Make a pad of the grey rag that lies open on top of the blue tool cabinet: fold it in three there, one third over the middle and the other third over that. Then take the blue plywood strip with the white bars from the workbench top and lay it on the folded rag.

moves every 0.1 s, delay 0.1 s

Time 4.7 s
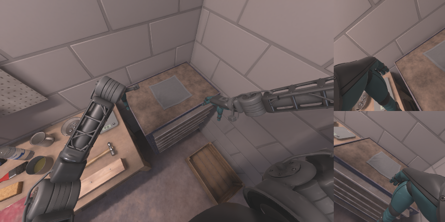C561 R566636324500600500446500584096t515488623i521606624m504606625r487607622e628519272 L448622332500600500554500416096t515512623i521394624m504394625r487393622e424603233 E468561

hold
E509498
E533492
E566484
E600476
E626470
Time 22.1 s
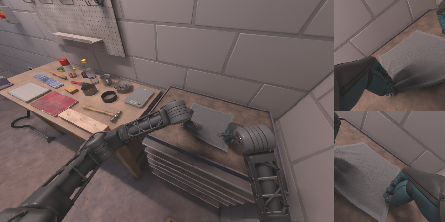C547 R575620316502600503544497590000t514544624i522550626m504549624r488547622e587629224 L530620338501600503456503410000t514462625i520448626m504448626r488453622e436611299 E524547

R503494505i498488495m501496499
L501498501
Rt502507497i499496498m500499499r500504500
Rt502505498i499497498m500499499
Rt502512496i498493497m500498499
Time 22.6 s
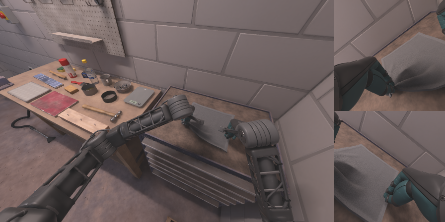C547 R576617318502600503544497590000t514543624i522550626m504550625r488549622e588627227 L531618339501600503456503410000t514462625i520448626m504448626r488453622e438608300 E524547

R499500500t502511496i499493497
R496498495t501503498i500500499m500503500r500505500 L498503500
R493496489t501488500i501512501m499512501r500515501 L497506499
R492496486t500478501i500520501m500517501r500519500 L497509497
R492498486t500479501i500517500m500518500r500512499 L497509496
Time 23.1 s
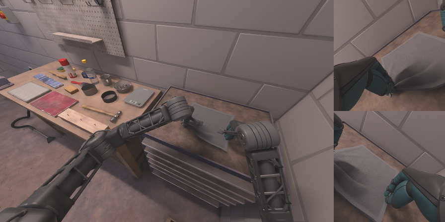C547 R574616314502600503544496590013t515534624i522562626m504561626r487564623e587628226 L530620339501600503456503410000t514462625i520448626m504448626r488453622e437610300 E524547

R492501486i499510499r500508499 L497509494
R492504487 L496510493
R493507487t501499500 L495511491
R494508489 L495510492
R497505493 L497507495
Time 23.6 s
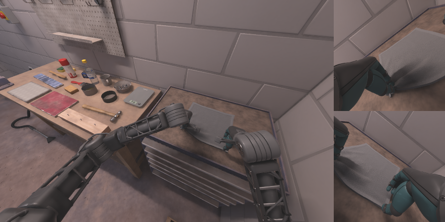C547 R570618307502600503544497590036t515521624i521572625m504572625r487572622e587631222 L528625335501600503456503410000t514462625i520448626m504448626r488453622e433613298 E524547

L500502498
hold
hold
R500510501
R500520503
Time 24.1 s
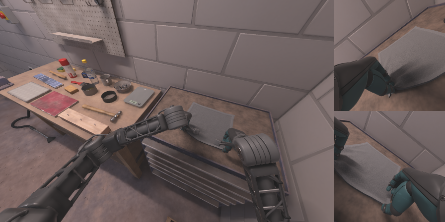C547 R570619306502600503544496590036t515522624i521572625m504572625r487572622e587632221 L528626335501600503456503410000t514462625i520448626m504448626r488453622e433613298 E524547

R501522502
R500516500
R500508500
hold
hold
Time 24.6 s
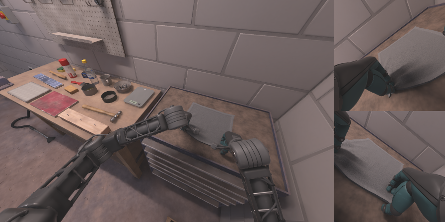C547 R570626307502600503544496590036t515521624i521572625m504571625r487572622e587635217 L528626335501600503456503410000t514462625i520448626m504448626r488453622e433613298 E524547

Rm500501501
Rt500505500i500496500m500496500r500495500
R500503500
R501503502i500495500m500496500r500495500
R501503503t500504500i500495500m500496500r500495500
R501503502t500504500i500496500m500496501r500495500
R502503502t500504500i500496500m500497501r500495500
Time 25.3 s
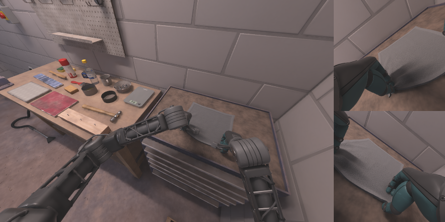C547 R570626308502600503544496590026t515525624i521565625m504565625r487565622e587634218 L528626335501600503456503410000t514462625i520448626m504448626r488453622e433613298 E524547

R502503502t500505500i500495500m500496501r500495500
R502503503t500505500i500496500m500496500r500495500
R501503503t500505500i500496500m500496500r500495500
R501503502t500505500i500496500m500496500r500495500
R502503502t500506500i500496501m500496501r500495500
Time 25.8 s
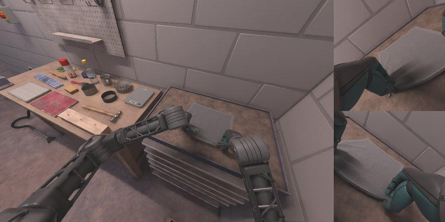C547 R571626310502600503544496590013t515530625i521558625m504558625r487557622e587634219 L528626335501600503456503410000t514462625i520448626m504448626r488453622e433613298 E524547

R502503503t500506500i500496501m500496501r500494500
R502503502t500506500i500495500m500496501r500494500
R501503501t500507499i500495499m500496500r500494500
Rt500508499i500495499m500495500
R500502500t500504499i500495499m500495500
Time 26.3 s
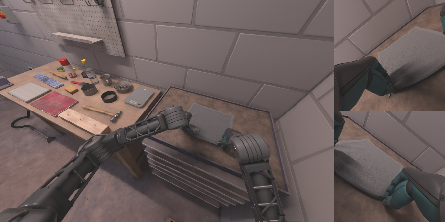C547 R572626311502600503544496590002t515535625i521552626m504551625r487548622e587633219 L528626335501600503456503410000t514462625i520448626m504448626r488453622e433613298 E524547

R501500501t500506499i500498500m500499500 L500500501
R502496503t500514496i499494498m500498499 L501497504
R503490506t501521493i499491496m500496497 L503492506
R505485510t501524491i499488495m500494497 L505487510
R506484512 L506485512
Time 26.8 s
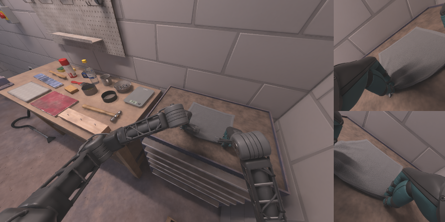C547 R573623313502600503544497590000t516536625i521552626m504550625r487547622e587630223 L529623336501600503456503410000t514462625i520448626m504448626r488453622e435611299 E524547

R506486511 L505486512
R505489509 L505489509
R503493505 L503494505
hold
R500500500
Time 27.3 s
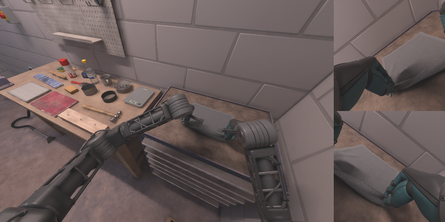C547 R575617318502600503544497590000t516537625i522552626m504549625r487547622e587627227 L531618341501600503456503410000t514462625i520448626m504448626r488453622e438609300 E524547

L500500500
Le497496502
hold
L499500500
hold
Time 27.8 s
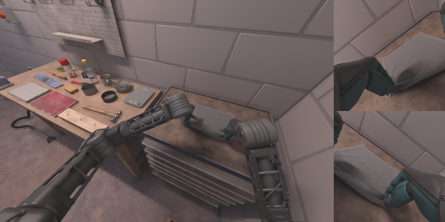C547 R575617318502600503544497590000t516537625i522552626m504549625r487547622e587627227 L531618341501600503456503410000t514462625i520448626m504448626r488453622e438607301 E524547

L500500501
R504496508e503493505 L503496508
R509491517e508483510 L508491518
R513493524500501501500e511478512 L512493525500501500500
R515500527499502501500e506481512 L513500526499502500500
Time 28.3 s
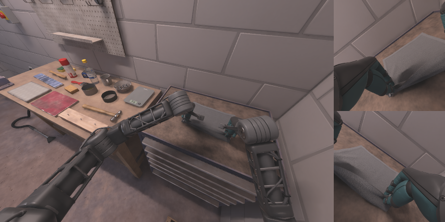C547 R578615322502600503544497590000t516537625i522552626m504549625r487547622e590621230 L533616346501600503456503410000t514462625i520448626m504448626r488453622e441605302 E524547

R513510523 L511509521
R509516518500501500500 L509515517500501500500
R507518514500501500500 L507518514
R506516511 L506517511
R504510507 L504510507500500500500
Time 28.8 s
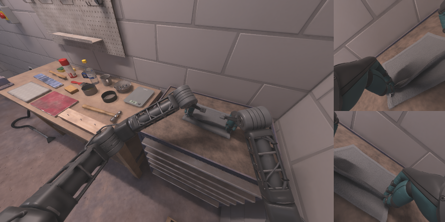C547 R583621333501600501546499589000t516537625i522552626m504549625r487547622e589618233 L538622356501600502454502411000t514462625i520448626m504448626r488453622e447604302 E524547

R502505503 L501504503
hold
hold
hold
R501499501 L501500502
